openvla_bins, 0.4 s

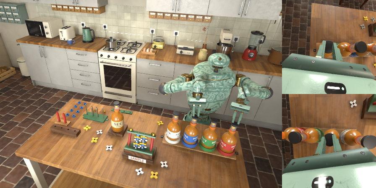R 378 141 1307, -3 99 16, -100 -4 0, 22. L 626 183 1252, -31 95 -7, -89 -26 37, 22. Base. Camera 1106, 2 -84 -54

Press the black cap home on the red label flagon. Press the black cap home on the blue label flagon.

128 134 130 128 128 128 52 128 134 131 128 128 128 52 128 128 128
